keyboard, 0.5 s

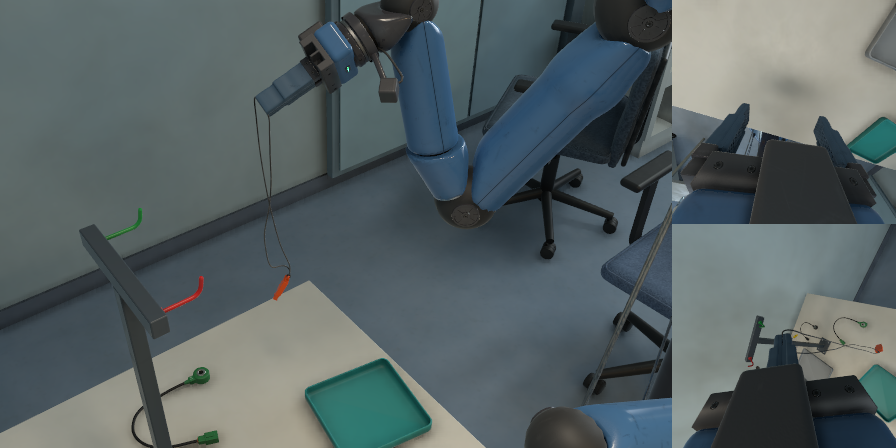R -89 488 874, -82 46 -34, 11 71 69, 0. L 217 841 437, 0 100 0, -73 0 69, 94. Camera 1022, 0 62 78, 100 0 0

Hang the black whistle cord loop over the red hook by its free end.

R> d6 r12 s96 k14 e1 l7
